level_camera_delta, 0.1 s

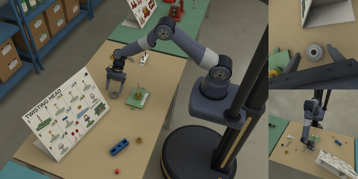R -123 1104 1036, -20 85 -48, -92 1 40, 80. Base. Camera 1152, 0 73 69, 100 0 0

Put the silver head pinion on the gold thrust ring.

R500519499500500500500 B500500500
